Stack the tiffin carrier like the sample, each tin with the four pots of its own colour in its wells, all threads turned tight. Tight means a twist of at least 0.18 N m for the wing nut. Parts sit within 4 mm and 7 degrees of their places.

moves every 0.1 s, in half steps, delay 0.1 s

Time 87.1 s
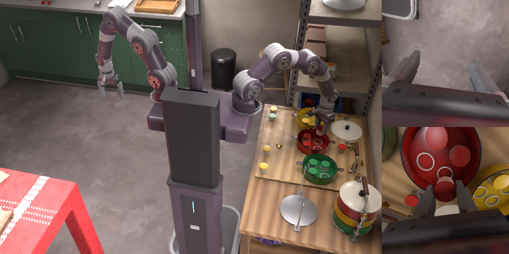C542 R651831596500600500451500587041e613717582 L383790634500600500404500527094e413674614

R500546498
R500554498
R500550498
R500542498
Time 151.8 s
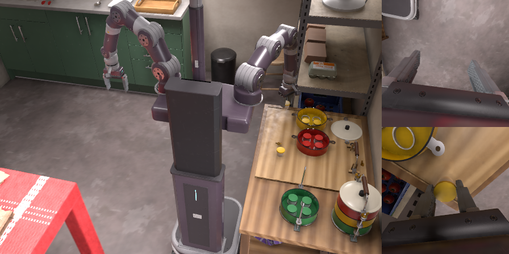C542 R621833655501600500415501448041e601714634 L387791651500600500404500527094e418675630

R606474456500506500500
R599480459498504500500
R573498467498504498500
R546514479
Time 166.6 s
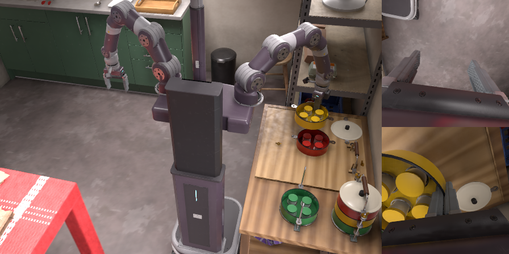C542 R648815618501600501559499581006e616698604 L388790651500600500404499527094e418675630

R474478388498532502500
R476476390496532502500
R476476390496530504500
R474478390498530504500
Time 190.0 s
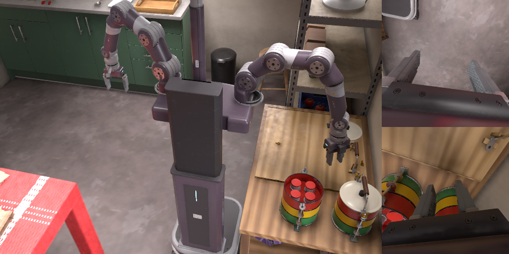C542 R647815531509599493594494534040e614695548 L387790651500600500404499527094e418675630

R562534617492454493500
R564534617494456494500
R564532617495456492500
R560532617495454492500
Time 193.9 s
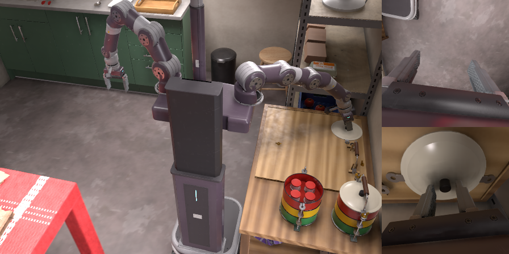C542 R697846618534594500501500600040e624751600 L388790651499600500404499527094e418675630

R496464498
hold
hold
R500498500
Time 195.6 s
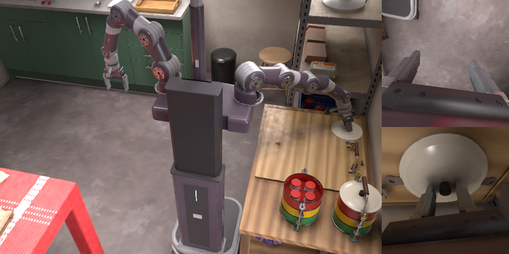C542 R697849618534594499502500600040e623757600 L387790651500600500404500527094e418675630

hold
hold
R498506498
R498494498
R498478498
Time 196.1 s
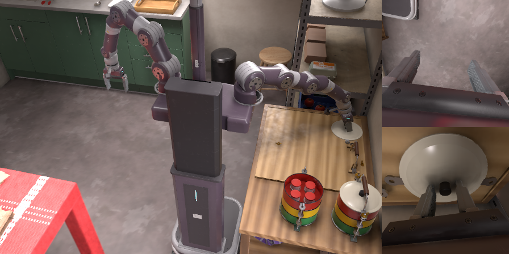C542 R697849618534594499502500600040e623757599 L387791651500600500404500527094e418675630

R500456500
R498446500
R498460498
R498484498
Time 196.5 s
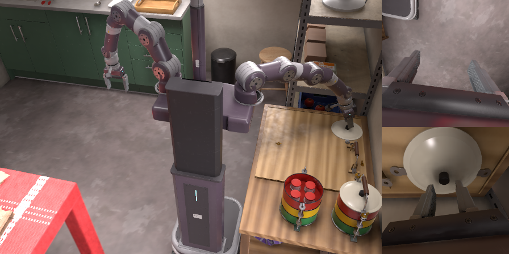C542 R697840618534594500502500600040e626743601 L387790651500600500404499527094e418675630

hold
hold
R500500500500484500500
R498500500500468500500
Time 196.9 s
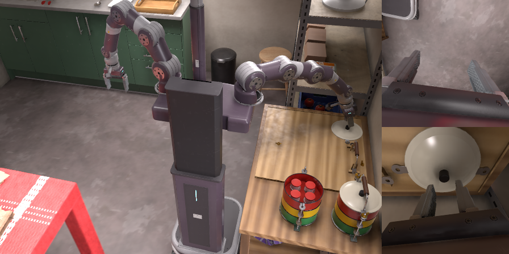C542 R697840618534594500501500600040e626743601 L388790651499600500404499527094e418675630

R498500500500464500500
R498498500500470500500
R498498500500482500500
hold
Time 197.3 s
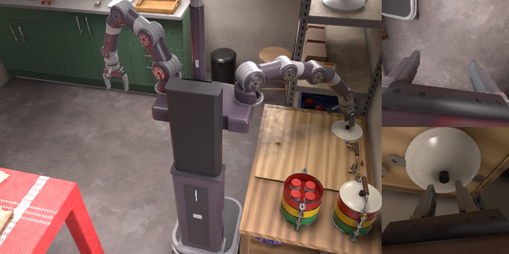C542 R697841618533594508477500597040e627742598 L388790651500600500404499527094e418675630

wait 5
R498498500
hold
hold
R498498498
R498510498
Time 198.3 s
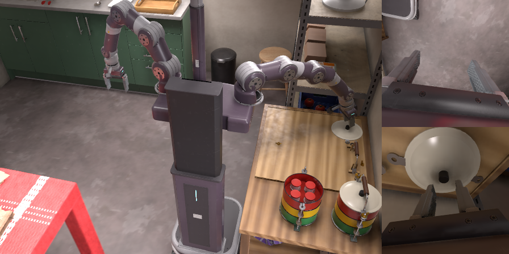C542 R697841618533594508476500597040e627742598 L388790651500600500404499527094e418675630

R500528498
R500542498
R502542498
R502530498
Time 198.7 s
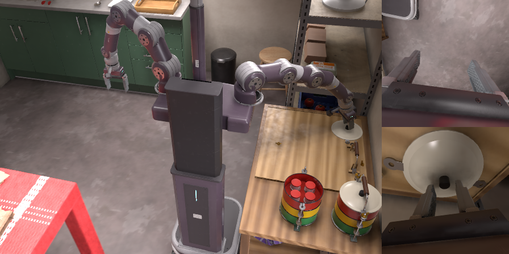C542 R697846618532594508476500597040e626749598 L387790651500600500404500527094e418675630

R500512498
hold
hold
hold
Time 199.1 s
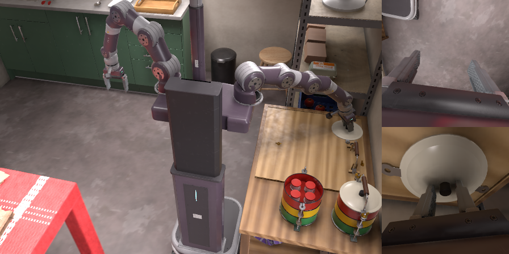C542 R697849618533594508476500597040e624755597 L387791651500600500404500527094e418675630

R496504498
R496500498500500500460
hold
hold
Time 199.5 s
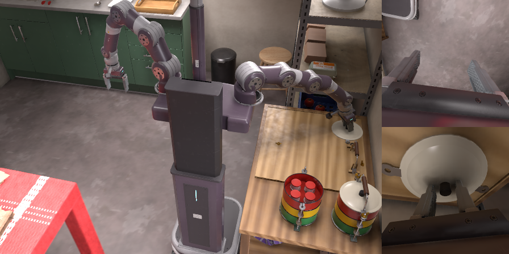C542 R697849618533594508476500597025e625754597 L387790651500600500404500527094e418675630

R498500498
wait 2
R498468500
R496432496500502500500
R486406475500516500500
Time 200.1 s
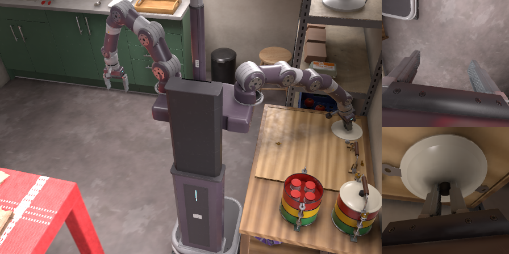C542 R697847618533594508476500597021e626750598 L388790651499600500404499527094e418675630

R466402449500532502500
R449422430500546502500
R440448417500556502500
R436462413498560502500
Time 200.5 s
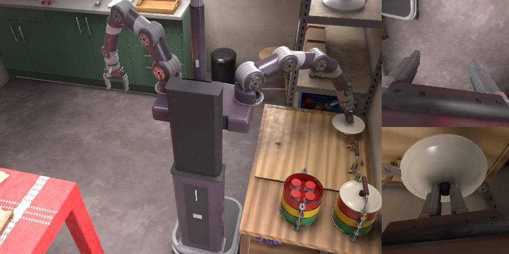C542 R691829609534594501497500600021e626723596 L388790651499600500404499527094e418675630

R436466409498564500500
R434466409500562500500
R432466409500562500500
R432466411498562502500e472458470 Le502500500
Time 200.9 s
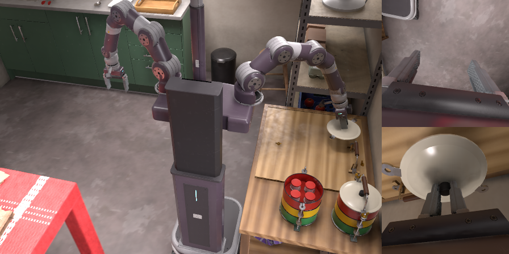C542 R675821588531594485546500589021e617709588 L388790651499600500404499527094e418675630

R432466411498562502500
R432468411498562500500
R432468411498564500500
R430466411500564502500
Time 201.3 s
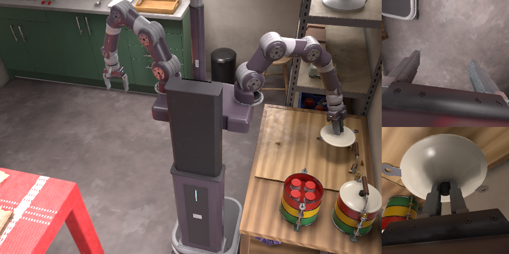C542 R662815572522594473577500564021e612703583 L387790651499600500404499527094e418675630

R430464411500562500500
R430466413498562500500
R430468415498562502500
R432468417500562502500
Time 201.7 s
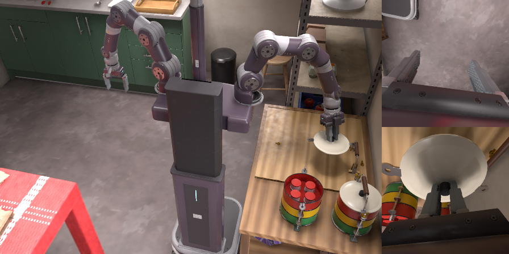C542 R647808553508594466597500522021e606695574 L387790651500600500404499527094e418675630

R430466417500562500500
R430466417498562500500
R430466417498562502500
R432466417498560502500
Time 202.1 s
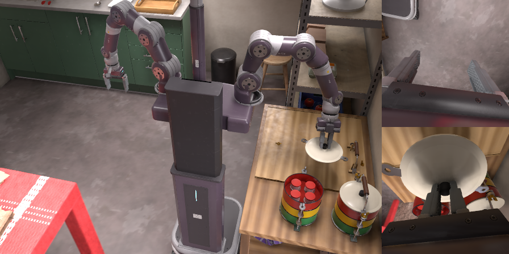C542 R630801533490594467596500471021e599688561 L387790651500600500404499527094e418675630

R432466419498560500500
R430466419498562500500
R432466419498564502500
R434466419498562502500
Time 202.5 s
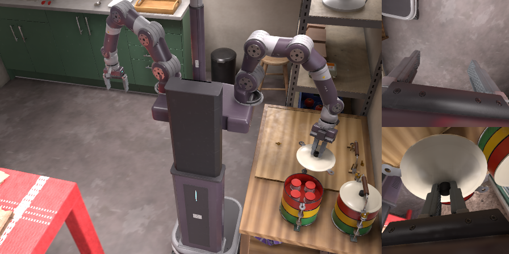C542 R617795518478594473577500437021e594685553 L387790651500600500404500527094e418675630

R434470421498560502500
R435486425498560500500
R441508431498556500500
R461534453498536502500
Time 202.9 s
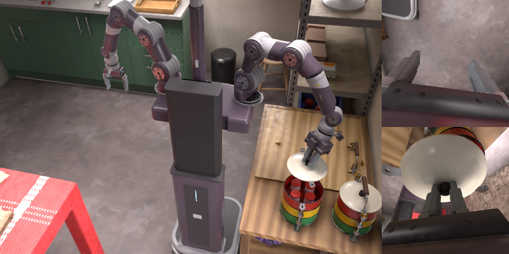C542 R601790500467594488536500407021e587686539 L387790651500600500404500527094e418675630

R484548479498516502500
R496534496
R500512502
hold
